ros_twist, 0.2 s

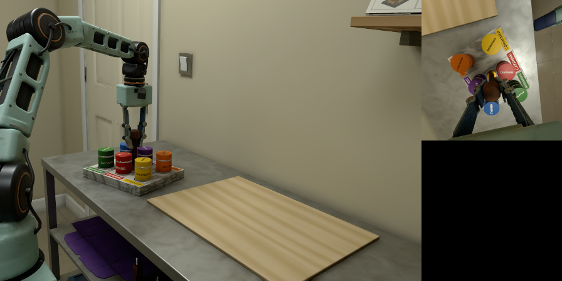R 487 336 124, 0 0 -100, -100 -4 0, 29. Base. Camera -78 -723 450, 62 74 -25, 77 -63 5

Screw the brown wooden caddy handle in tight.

twist: {linear: {x: 0.000, y: 0.000, z: -0.005}, angular: {x: 0.00, y: 0.00, z: 0.00}}
gripper: {position: 0.057}
cmd_vel: {linear: {x: 0.000, y: 0.000}, angular: {z: 0.00}}
